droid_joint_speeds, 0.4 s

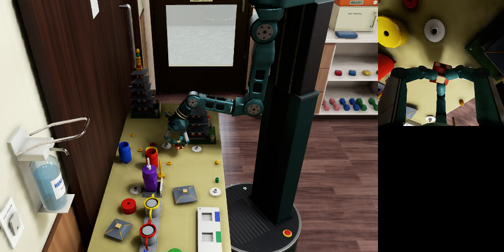R joints 34 -5 104 12 -61 161, 371 -173 784, 0 0 -100, -95 30 0, 17, tips 0 -16 136, 15 9 136, -15 9 136. Torso joints 716. Base. Camera 951 1019 1808, -39 -72 -57, -88 48 -1

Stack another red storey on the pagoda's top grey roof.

[0.17, 0.04, 0.78, -0.08, -0.80, 0.19, 0.98, 0.000, 0.000, 0.000, 0.000, 0.000, 0.000, 0.000, 0.000, 0.000, 0.000, 0.000, 0.000, 0.000]
